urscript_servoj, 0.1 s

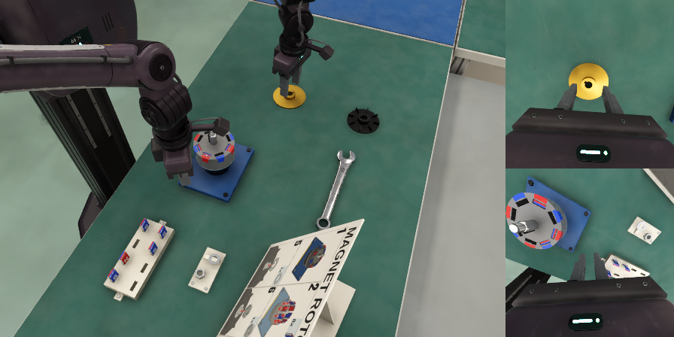R joints 123 20 -122 114 -59 20 -46, 413 -60 120, 0 0 -100, 73 -68 0, 15. L joints 116 73 -130 115 -73 0 132, 398 351 45, 0 0 -100, 4 -100 0, 48. Torso joints 731. Base. Camera 812 -339 812, -35 45 -82, 79 61 -1
servoj([2.1481, 0.3404, -2.1359, 1.9879, -1.0322, 0.3571, -0.8047]) # right
rq_move(219) # right
servoj([2.0197, 1.2656, -2.2725, 2.0006, -1.2667, 0.0033, 2.3005]) # left
rq_move(143) # left
set_torso([0.731])
set_base([0.000, 0.000, 0.0000])

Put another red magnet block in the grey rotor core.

servoj([2.1843, 0.4562, -2.2495, 2.0302, -0.9979, 0.3295, -1.2890]) # right
servoj([2.0194, 1.2658, -2.2730, 1.9992, -1.2665, 0.0033, 2.2992]) # left
set_base([0.000, 0.000, 0.0003])
